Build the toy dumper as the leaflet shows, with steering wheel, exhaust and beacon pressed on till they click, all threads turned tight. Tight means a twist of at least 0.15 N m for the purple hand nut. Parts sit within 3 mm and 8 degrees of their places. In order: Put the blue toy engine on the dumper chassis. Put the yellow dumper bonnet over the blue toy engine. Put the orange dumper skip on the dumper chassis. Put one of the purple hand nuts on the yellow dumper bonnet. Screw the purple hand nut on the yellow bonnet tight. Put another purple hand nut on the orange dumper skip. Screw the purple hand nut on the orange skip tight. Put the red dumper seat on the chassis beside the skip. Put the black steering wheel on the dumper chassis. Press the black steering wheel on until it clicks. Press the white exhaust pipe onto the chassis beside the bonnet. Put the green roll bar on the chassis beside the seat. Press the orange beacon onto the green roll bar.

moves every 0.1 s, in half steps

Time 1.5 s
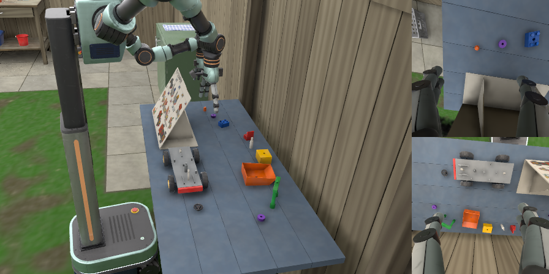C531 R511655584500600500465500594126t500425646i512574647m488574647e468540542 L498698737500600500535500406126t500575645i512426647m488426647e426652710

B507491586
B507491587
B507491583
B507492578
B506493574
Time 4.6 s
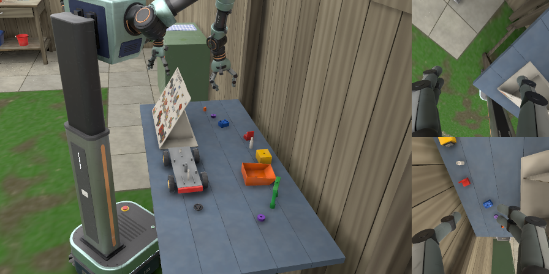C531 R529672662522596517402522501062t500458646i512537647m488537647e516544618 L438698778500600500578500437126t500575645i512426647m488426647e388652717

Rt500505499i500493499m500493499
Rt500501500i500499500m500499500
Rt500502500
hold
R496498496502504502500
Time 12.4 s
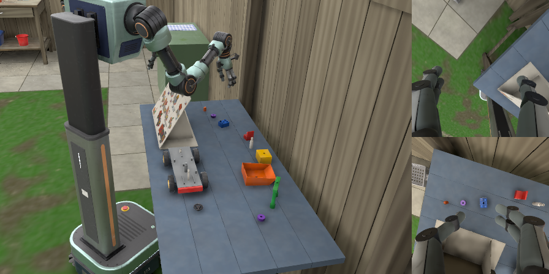C531 R534680696516597517554506416053t500464646i512534647m488534647e480658630 L438698778500600500578500437126t500575645i512426647m488426647e388652717

hold
R498498498
hold
R498502498498500502500
R500524498489500511500
R500552500480500518500
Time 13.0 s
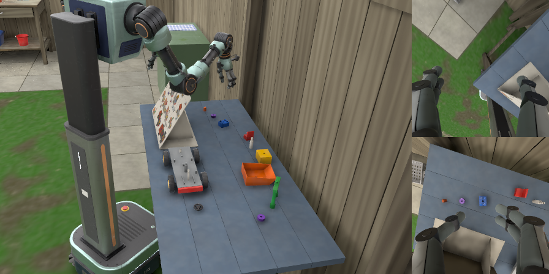C531 R534684696512599512554504416053t500464646i512534647m488534647e480658631 L438698778500600500578500437126t500575645i512426647m488426647e388652717

R500582502478500522500
R500598502480500520500
R500604500487500513500
R498598498493500505500
R496598496
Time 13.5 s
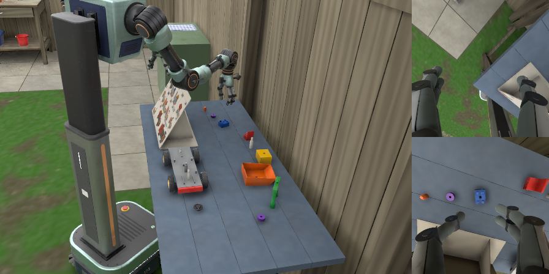C531 R534709696499600499554500416053t500464646i512534647m488534647e482655636 L438698778500600500578500437126t500575645i512426647m488426647e388652717

R496594498
R498580498
R498564500
R500536500
hold
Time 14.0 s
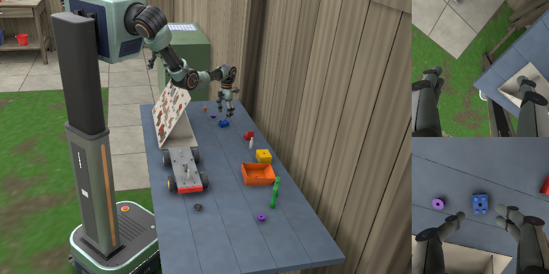C531 R534726696499600499554500416053t500464646i512534647m488534647e482654637 L438698778500600500578500437126t500575645i512426647m488426647e388652717

R498498498
hold
hold
hold
R500516498
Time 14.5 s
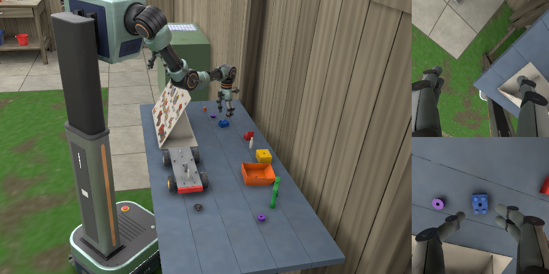C531 R534726696500600500554500416053t500464646i512534647m488534647e482655637 L438698778500600500578500437126t500575645i512426647m488426647e388652717

R500536498502500498500
R498550498
R498550500
R498542500
R498532500
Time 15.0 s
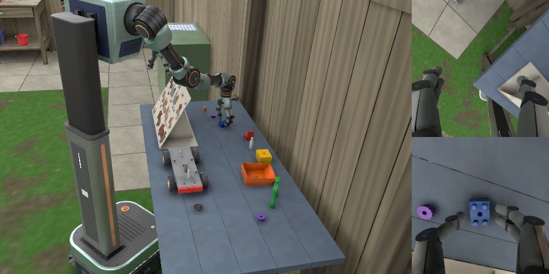C531 R534738696500600500554500416053t500464646i512534647m488534647e483653640 L438698778500600500578500437126t500575645i512426647m488426647e388652717

R498516500
R498504498
hold
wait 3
Rt500509500i500491500m500491500
Rt500512500i500488500m500488500
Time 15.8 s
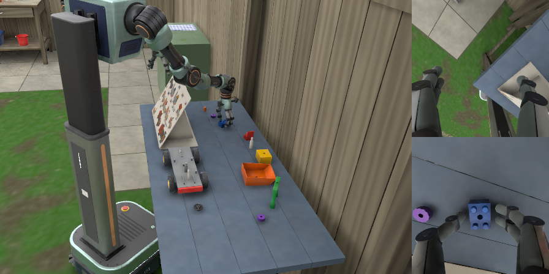C531 R534739696500600500554500416051t500466646i512533647m488533647e484652640 L438698778500600500578500437126t500575645i512426647m488426647e388652717

Rt500512500i500488500m500488500
Rt500504499i500497499m500497499
Rt500510497i500493498m500493498
Rt500518493i500487495m500487495
Rt500522492i500483495m500483495
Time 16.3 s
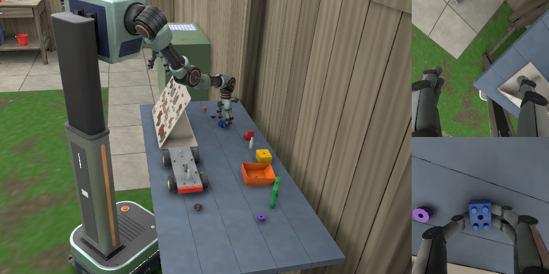C531 R534739696500600500554500416031t500476645i512524646m488524646e484652640 L438698778500600500578500437126t500575645i512426647m488426647e388652717

Rt500520492
R501490488t500520492i500483495m500483495 L482498500
R505476470 L451498505
R509460445 L412498512
R512442423 L382498515
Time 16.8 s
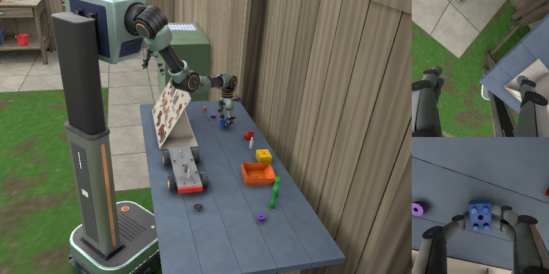C531 R536734689500600501554500416030t500476645i512524646m488524646e482655634 L427698780500600500578500437126t500575645i512426647m488426647e381655718

R513432411 L378498516
R515430407 L398498512
R517432407498500502500 L435498510
R519434407 L469498505
R518442419
